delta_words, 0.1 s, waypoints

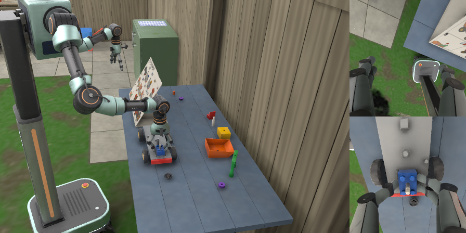R -36 893 1214, 2 100 0, 98 -1 21, 35, tips 0 -27 145, 12 26 147, -12 26 147. L -357 788 1996, 0 100 0, 52 0 -85, 126, tips 0 75 145, 12 -74 147, -12 -74 147. Base. Camera 1778, 2 51 86, 100 -4 0

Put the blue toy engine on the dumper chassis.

R right 2 up 31 near 1 ccw 5 open 9t500495500i500504500m500504500 L away 1 tipaway 0 B500500500
